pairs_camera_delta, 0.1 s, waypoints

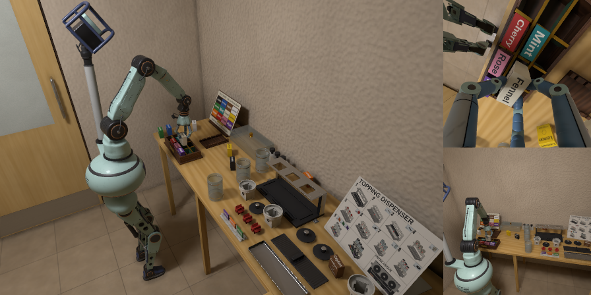R -246 -77 2056, -5 88 47, 88 -18 43, 32, tips 0 -28 147, 17 13 145, -18 13 145. Base. Camera 1130, -5 -85 -53

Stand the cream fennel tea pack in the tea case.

position x=+1 y=+20 z=+12 rotation rx=+0.2 ry=+0.2 rz=+0.9 grip=-15 thumb thumb_x=+0 thumb_y=+10 thumb_z=-4 index index_x=-4 index_y=-7 index_z=-2 middle middle_x=+4 middle_y=-6 middle_z=-2 | base forward=+0 left=+0 turn_left=+0.0
